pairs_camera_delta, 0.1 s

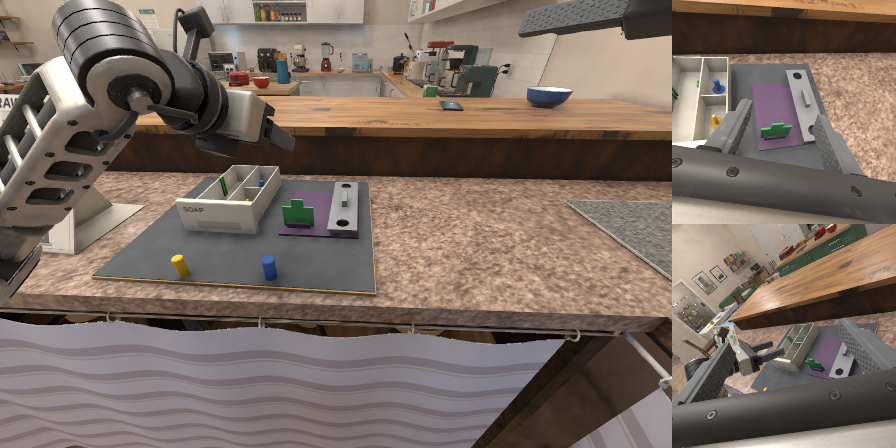R 143 -190 206, -60 -35 72, 77 0 64, 110. L -108 -132 402, 30 -2 95, 93 24 -29, 65. Camera 344, 0 -82 -57

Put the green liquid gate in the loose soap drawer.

R: position x=+0 y=+0 z=+0 rotation rx=+0.0 ry=-0.1 rz=+0.0 | L: position x=+14 y=+8 z=+33 rotation rx=-4.0 ry=-7.0 rz=-4.8 grip=-3
